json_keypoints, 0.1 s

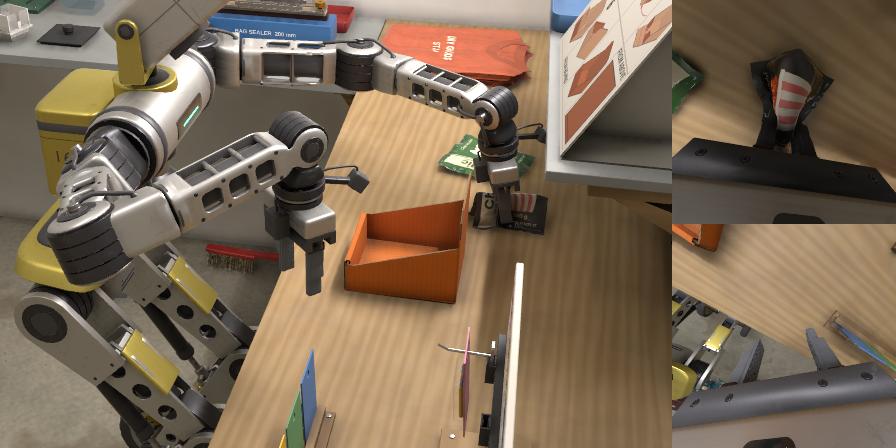R 365 -295 155, 0 0 -100, 71 -71 0, 60. L 634 158 18, 17 3 -98, 23 -97 1, 18. Base. Camera 631 -1392 950, -16 83 -53, 98 20 1
{"right": {"points": [364.5, -295.7, 275.4, 336.4, -267.2, 155.5, 392.8, -323.5, 155.4]}, "left": {"points": [613.5, 153.4, 135.7, 638.3, 138.9, 17.6, 629.5, 176.3, 17.4]}, "base": [0.0, 0.0, 0.000]}

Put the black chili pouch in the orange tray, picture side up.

{"right": {"points": [364.8, -295.6, 275.3, 336.6, -267.1, 155.4, 393.0, -323.4, 155.2]}, "left": {"points": [612.5, 154.2, 150.9, 635.8, 142.0, 32.5, 627.7, 176.5, 32.6]}}
